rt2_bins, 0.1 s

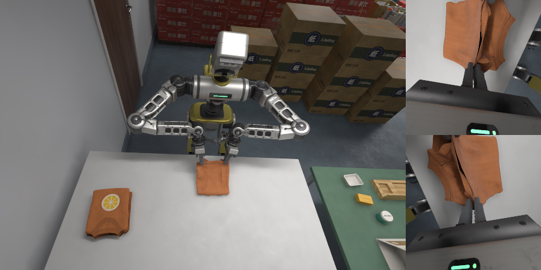R 351 -77 907, 37 19 -91, 93 -1 38, 7. L 345 55 906, 37 -19 -91, -93 0 -37, 4. Base. Camera 938 -182 1892, -62 9 -78, 2 99 10

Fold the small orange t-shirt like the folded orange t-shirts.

0 128 128 128 129 130 128 237 126 128 128 128 131 128 252 128 128 128
